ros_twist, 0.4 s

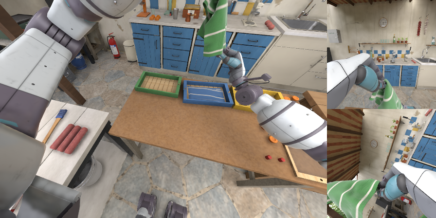R 766 -87 340, 12 93 34, 98 -17 12, 0, tips 22 52 153, 33 63 155, 7 57 152. L 719 -13 548, 46 -45 -77, -88 -34 -33, 0, tips 21 -50 154, 27 -67 156, 6 -60 153. Base. Head 15 54. Camera 202 19 594, 56 15 -81, 26 -97 0

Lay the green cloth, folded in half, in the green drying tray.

right_twist: {linear: {x: -0.015, y: -0.007, z: 0.036}, angular: {x: -0.53, y: -0.01, z: -0.05}}
right_gripper: {position: 0.000}
right_thumb: {thumb_x: 0.000, thumb_y: 0.000, thumb_z: 0.000}
right_index: {index_x: 0.000, index_y: 0.000, index_z: 0.000}
right_middle: {middle_x: 0.000, middle_y: 0.000, middle_z: 0.000}
left_twist: {linear: {x: 0.001, y: 0.063, z: -0.023}, angular: {x: -0.20, y: -0.06, z: -0.20}}
left_gripper: {position: 0.000}
left_thumb: {thumb_x: 0.000, thumb_y: 0.000, thumb_z: 0.000}
left_index: {index_x: 0.000, index_y: 0.000, index_z: 0.000}
left_middle: {middle_x: 0.000, middle_y: 0.000, middle_z: 0.000}
cmd_vel: {linear: {x: 0.000, y: 0.000}, angular: {z: 0.000}}
head: {pan: 0.00, tilt: 0.00}
